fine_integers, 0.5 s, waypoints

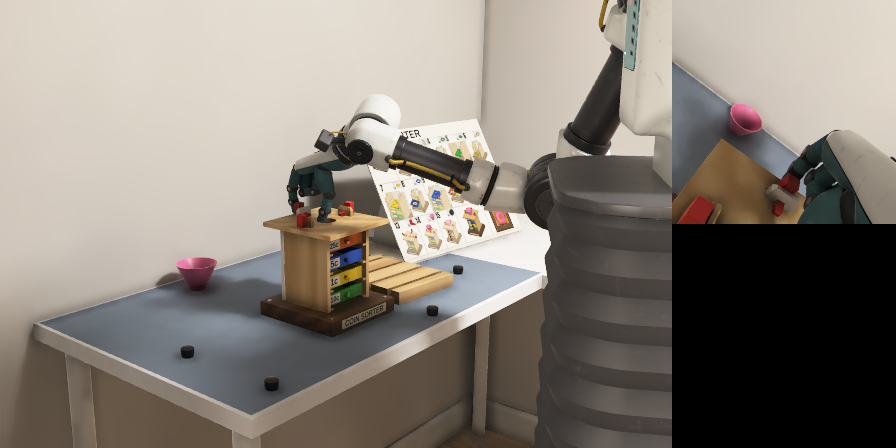R 542 -392 179, 16 -10 -98, 86 -48 19, 30, tips 15 16 124, 14 77 125, 7 45 63, -10 43 56, -22 42 51. Base. Camera 209 998 516, 19 -95 -24, -98 -20 -1
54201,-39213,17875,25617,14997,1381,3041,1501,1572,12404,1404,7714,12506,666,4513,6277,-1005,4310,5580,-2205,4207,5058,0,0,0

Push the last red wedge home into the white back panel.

54049,-39263,17892,25547,14972,1463,1588,2013,5950,10807,2062,3441,10820,668,4515,6267,-1015,4339,5570,-2139,4130,5114,-24,28,-6
